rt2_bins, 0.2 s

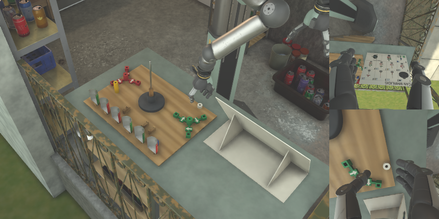R 263 -375 84, -10 -2 -99, -24 97 0, 60, tips 0 -42 145, 23 36 147, 0 36 147, -23 36 147. L 482 -48 448, 0 0 -100, 93 37 0, 126, tips 0 76 145, 23 -74 147, 0 -74 147, -23 -74 147. Camera 1229 -950 1232, -62 25 -75, 38 92 0

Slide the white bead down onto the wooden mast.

0 129 134 111 132 115 129 161 128 135 127 128 124 127 128 124 127 128 124 127 128 128 128 128 128 128 0 128 128 128 128 128 128 128 128 128 128 128 128
